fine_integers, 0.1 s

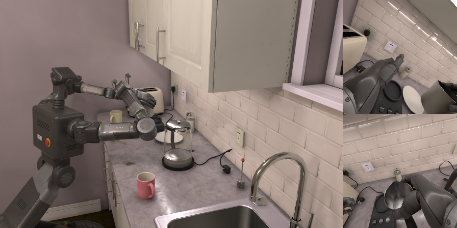R 497 -204 239, 57 45 -69, 62 -78 0, 80, tips 15 1 124, 21 96 126, 4 95 125, -13 93 121, -28 93 108. L 577 -56 201, -4 -96 -28, -99 7 -9, 0, tips 64 -95 80, 23 -80 105, 5 -84 111, -13 -78 105, -32 -68 91. Base. Camera -711 -1544 800, 69 64 -33, 68 -73 0
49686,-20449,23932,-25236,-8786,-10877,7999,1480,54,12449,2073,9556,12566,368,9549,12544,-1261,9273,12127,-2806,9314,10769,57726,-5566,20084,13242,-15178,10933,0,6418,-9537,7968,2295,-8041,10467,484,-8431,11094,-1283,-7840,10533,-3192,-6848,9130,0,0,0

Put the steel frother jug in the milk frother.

49477,-20663,24041,-25203,-8756,-10899,6522,1550,3958,12055,2023,7619,12680,397,8304,12521,-1175,8507,12138,-2806,9310,10771,57521,-5780,20204,13253,-15222,10930,0,6415,-9530,7976,2354,-8030,10480,487,-8456,11101,-1281,-7853,10538,-3126,-6836,9150,1295,1462,179
